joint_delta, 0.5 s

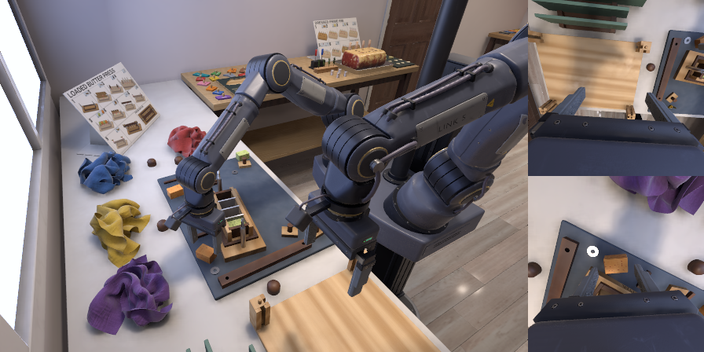R joints -15 64 -3 63 -20 60 -8, 600 -66 865, 0 -1 -100, 54 -84 1, 65. L joints -7 20 -5 90 -19 72 9, 471 251 1064, 0 0 -100, 0 -100 0, 110. Torso joints 529. Base. Camera 743 493 1486, -40 -71 -58, -88 48 2

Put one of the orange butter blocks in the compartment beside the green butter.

R507517499499501481503500 B500500500
